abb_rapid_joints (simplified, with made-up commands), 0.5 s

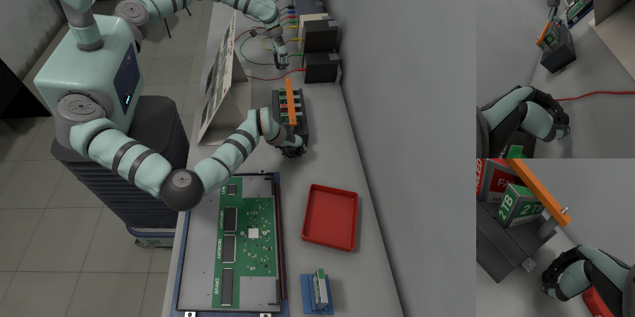R joints 77 50 -71 94 67 -75 87, 613 -132 11, 0 1 -100, 100 7 0, 20, tips 13 22 104, 20 55 106, 5 53 104. L joints 78 72 -84 73 146 -52 -46, 596 330 12, 0 -1 -100, -54 84 0, 21, tips 13 -21 105, 20 -54 105, 5 -55 105. Torso joints 193. Base. Camera 532 -664 743, -10 58 -81, 99 4 -9
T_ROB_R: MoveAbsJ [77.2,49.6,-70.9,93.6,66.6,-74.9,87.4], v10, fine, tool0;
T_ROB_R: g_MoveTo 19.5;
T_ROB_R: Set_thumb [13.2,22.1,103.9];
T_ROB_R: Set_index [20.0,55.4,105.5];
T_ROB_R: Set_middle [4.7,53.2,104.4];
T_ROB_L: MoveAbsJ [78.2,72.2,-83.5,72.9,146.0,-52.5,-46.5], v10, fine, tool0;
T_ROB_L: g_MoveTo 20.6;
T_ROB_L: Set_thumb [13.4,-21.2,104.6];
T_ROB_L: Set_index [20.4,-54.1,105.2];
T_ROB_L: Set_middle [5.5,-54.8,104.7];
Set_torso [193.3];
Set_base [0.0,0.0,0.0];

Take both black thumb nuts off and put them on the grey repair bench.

T_ROB_R: MoveAbsJ [75.4,47.8,-71.8,91.9,63.3,-75.2,90.6], v50, fine, tool0;
T_ROB_R: g_MoveTo 4.8;
T_ROB_R: Set_thumb [14.2,28.1,102.9];
T_ROB_R: Set_index [19.0,48.3,103.5];
T_ROB_R: Set_middle [4.7,53.2,103.4];
T_ROB_L: MoveAbsJ [73.6,69.6,-78.9,69.6,144.5,-54.3,-48.7], v50, fine, tool0;
T_ROB_L: g_MoveTo 5.8;
T_ROB_L: Set_thumb [14.0,-31.9,101.7];
T_ROB_L: Set_index [19.3,-48.2,103.6];
T_ROB_L: Set_middle [5.3,-50.5,103.1];
Set_base [-0.1,0.0,0.0];
